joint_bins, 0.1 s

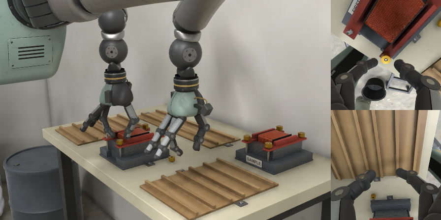R joints 107 62 -124 135 -70 -8 -21, 361 -284 101, 1 1 -100, -100 -1 -1, 34, tips 0 -27 145, 23 102 129, 0 25 146, -23 101 131. L joints 102 -6 -112 121 -64 -2 -21, 291 -55 93, 0 0 -100, 57 -82 0, 27, tips 0 24 145, 23 -103 129, 0 -22 147, -23 -102 129. Torso joints 810. Base. Camera -221 -1081 470, 53 81 -27, 83 -55 -3

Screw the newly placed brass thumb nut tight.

128 128 128 128 128 128 128 69 128 128 128 128 128 128 128 128 128 128 128 128 126 128 126 126 129 127 129 55 128 128 128 128 128 128 128 128 128 128 128 128 128 128 128 128
